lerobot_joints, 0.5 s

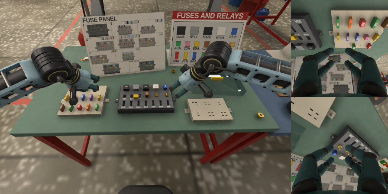R joints 88 54 -90 113 -99 69 110, 500 -140 121, 28 24 -93, -65 76 0, 27, tips 18 -22 131, 19 22 131, -19 22 131, -19 -22 131. L joints 67 64 -65 124 -121 83 148, 504 234 143, 50 1 -87, -1 100 0, 26, tips 19 21 131, 19 -21 131, -19 -21 131, -19 21 131. Torso joints 698. Base. Head 0 52. Camera 129 0 542, 62 0 -78, 0 -100 0
{"right_j1.pos": 88.1, "right_j2.pos": 53.8, "right_j3.pos": -89.6, "right_j4.pos": 112.9, "right_j5.pos": -98.9, "right_j6.pos": 68.7, "right_j7.pos": 109.7, "right_grip.pos": 24, "right_thumb_x.pos": 18.3, "right_thumb_y.pos": -21.7, "right_thumb_z.pos": 130.9, "right_index_x.pos": 18.6, "right_index_y.pos": 21.8, "right_index_z.pos": 131.1, "right_middle_x.pos": -18.6, "right_middle_y.pos": 22.3, "right_middle_z.pos": 130.8, "right_ring_x.pos": -18.6, "right_ring_y.pos": -21.9, "right_ring_z.pos": 130.8, "left_j1.pos": 67.2, "left_j2.pos": 64.1, "left_j3.pos": -65.3, "left_j4.pos": 124.4, "left_j5.pos": -121.5, "left_j6.pos": 82.6, "left_j7.pos": 148.1, "left_grip.pos": 23, "left_thumb_x.pos": 18.7, "left_thumb_y.pos": 21.0, "left_thumb_z.pos": 130.9, "left_index_x.pos": 18.6, "left_index_y.pos": -20.9, "left_index_z.pos": 131.0, "left_middle_x.pos": -18.6, "left_middle_y.pos": -21.1, "left_middle_z.pos": 131.1, "left_ring_x.pos": -18.6, "left_ring_y.pos": 21.2, "left_ring_z.pos": 130.9, "t1.pos": 698.0, "forward.pos": 0.0, "left.pos": 0.0, "turn_left.pos": 0.0, "pan.pos": 0.0, "tilt.pos": 51.5}

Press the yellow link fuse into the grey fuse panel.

{"right_j1.pos": 88.2, "right_j2.pos": 33.4, "right_j3.pos": -89.9, "right_j4.pos": 95.5, "right_j5.pos": -91.4, "right_j6.pos": 71.5, "right_j7.pos": 88.6, "right_grip.pos": 24, "right_thumb_x.pos": 18.3, "right_thumb_y.pos": -21.7, "right_thumb_z.pos": 130.9, "right_index_x.pos": 18.6, "right_index_y.pos": 21.9, "right_index_z.pos": 131.0, "right_middle_x.pos": -18.6, "right_middle_y.pos": 22.4, "right_middle_z.pos": 130.7, "right_ring_x.pos": -18.6, "right_ring_y.pos": -22.0, "right_ring_z.pos": 130.8, "left_j1.pos": 65.3, "left_j2.pos": 80.4, "left_j3.pos": -61.2, "left_j4.pos": 127.8, "left_j5.pos": -113.0, "left_j6.pos": 75.7, "left_j7.pos": 139.2, "left_grip.pos": 21, "left_thumb_x.pos": 18.7, "left_thumb_y.pos": 20.5, "left_thumb_z.pos": 130.9, "left_index_x.pos": 18.6, "left_index_y.pos": -20.4, "left_index_z.pos": 131.1, "left_middle_x.pos": -18.6, "left_middle_y.pos": -20.2, "left_middle_z.pos": 131.2, "left_ring_x.pos": -18.6, "left_ring_y.pos": 20.8, "left_ring_z.pos": 130.9, "t1.pos": 698.8, "forward.pos": -0.1, "left.pos": -0.1, "turn_left.pos": 0.0, "pan.pos": 0.0, "tilt.pos": 51.5}
